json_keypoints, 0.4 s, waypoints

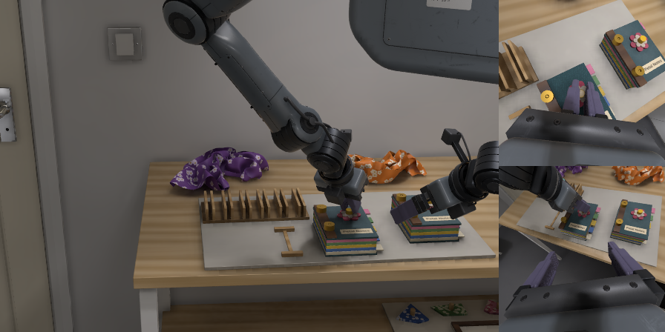R 292 138 163, 38 66 -65, 88 -47 3, 94. L 413 313 81, 62 -3 -79, -6 -100 -1, 14. Base. Camera -919 -149 731, 82 43 -38, 47 -88 1
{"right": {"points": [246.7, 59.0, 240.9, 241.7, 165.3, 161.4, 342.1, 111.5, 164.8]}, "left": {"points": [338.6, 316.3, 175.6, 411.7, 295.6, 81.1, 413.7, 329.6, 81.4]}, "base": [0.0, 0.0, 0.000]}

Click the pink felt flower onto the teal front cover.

{"right": {"points": [246.6, 59.2, 241.0, 241.6, 165.5, 161.4, 342.0, 111.6, 164.8]}, "left": {"points": [338.5, 317.1, 170.4, 412.0, 303.4, 76.0, 413.2, 323.5, 76.2]}, "base": [0.0, 0.2, 0.000]}
